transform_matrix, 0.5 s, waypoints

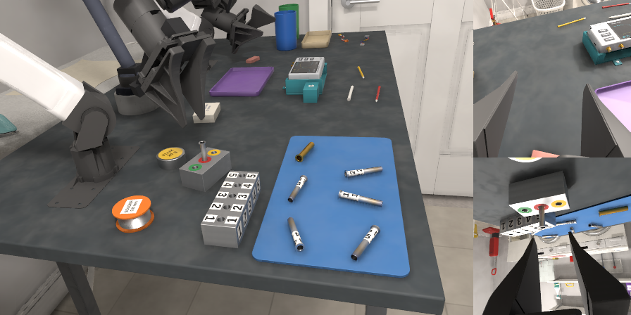R 234 -276 978, 60 -35 -72, 44 90 -7, 37. L 265 325 996, 89 -22 -39, -35 -90 -28, 75. Camera 447 -806 1204, -23 85 -48, 97 21 -10
right matrix: -0.670 0.437 0.600 0.234 0.272 0.897 -0.349 -0.276 -0.690 -0.071 -0.720 0.978; gripper: 0.037
left matrix: 0.288 -0.345 0.893 0.265 -0.383 -0.896 -0.223 0.325 0.878 -0.278 -0.390 0.996; gripper: 0.075

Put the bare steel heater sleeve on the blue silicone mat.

right matrix: -0.659 0.478 0.581 0.238 0.334 0.878 -0.343 -0.303 -0.674 -0.032 -0.738 0.948
